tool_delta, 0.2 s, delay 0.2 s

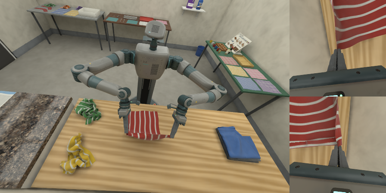R -48 716 273, 10 78 -61, -13 -60 -79, 3. L 267 721 253, -18 78 -59, 5 61 79, 2. Base. Camera 1752, 8 77 63, 99 -11 0

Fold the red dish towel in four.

R507480485500500500503 L496521484500500500498 B519495500
